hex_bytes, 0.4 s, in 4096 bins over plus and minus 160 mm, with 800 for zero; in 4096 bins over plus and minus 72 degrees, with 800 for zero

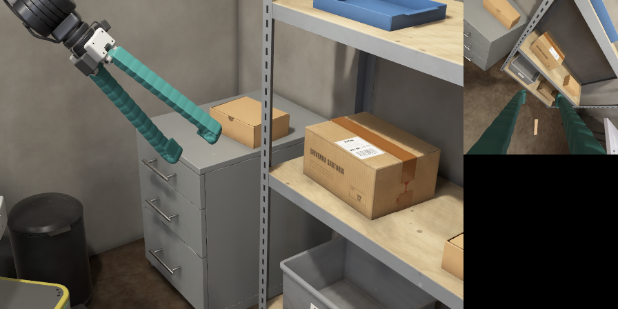R -93 626 1314, 67 74 5, 68 -58 -46, 110. Camera 917, 0 45 89, 100 1 0

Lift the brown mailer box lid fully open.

C314DE91688B8535D8A1A
